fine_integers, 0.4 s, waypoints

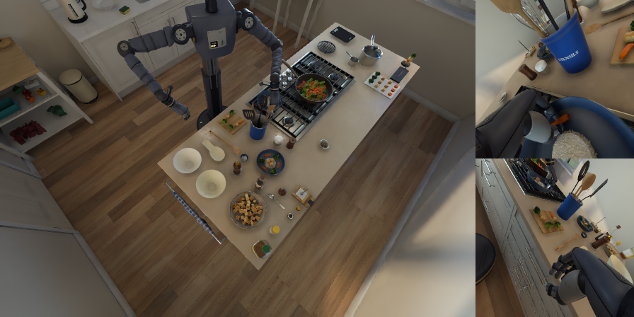R 369 -366 1029, 0 0 -100, 57 82 0, 16, tips 15 31 124, 21 62 125, 4 63 125, -13 63 122, -27 65 109. L 502 283 977, 0 0 -100, -97 25 0, 2, tips 16 -33 125, 16 -56 126, 6 -44 66, -10 -41 59, -21 -40 53. Base. Camera 1322 -398 2210, -38 19 -91, 39 92 3
36950,-36552,102881,-9446,-29961,-20,1607,1488,3129,12399,2108,6210,12520,437,6261,12536,-1288,6306,12187,-2716,6528,10914,50171,28250,97747,19177,-24879,6,185,1574,-3338,12491,1588,-5640,12616,647,-4407,6650,-959,-4122,5933,-2140,-4026,5344,0,0,0

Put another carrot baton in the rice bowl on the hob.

36950,-36552,102884,-9431,-29977,-34,1630,1495,3191,12402,2110,6204,12521,439,6267,12533,-1289,6342,12189,-2709,6534,10912,50193,28217,101455,19182,-24880,16,841,1603,-2813,12510,1576,-6113,12644,642,-4401,6631,-964,-4134,5922,-2115,-4028,5332,0,0,1
